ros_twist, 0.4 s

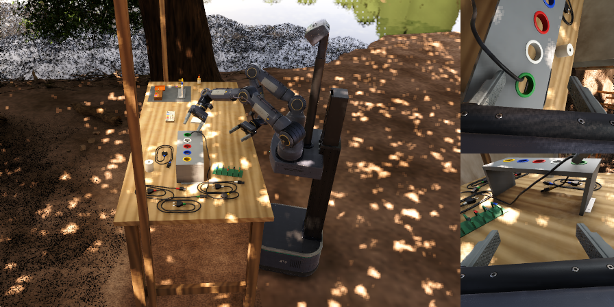R 402 -28 97, 65 71 -26, 74 -67 0, 110. L 660 76 176, 25 72 -65, 66 37 66, 90. Base. Camera 59 1990 1246, 16 -83 -53, -98 -21 4

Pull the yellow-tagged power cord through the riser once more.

right_twist: {linear: {x: 0.000, y: 0.000, z: 0.000}, angular: {x: 0.00, y: 0.00, z: 0.00}}
right_gripper: {position: 0.110}
left_twist: {linear: {x: -0.035, y: -0.100, z: 0.128}, angular: {x: 0.00, y: 0.00, z: 0.00}}
left_gripper: {position: 0.109}
cmd_vel: {linear: {x: 0.000, y: 0.000}, angular: {z: 0.000}}
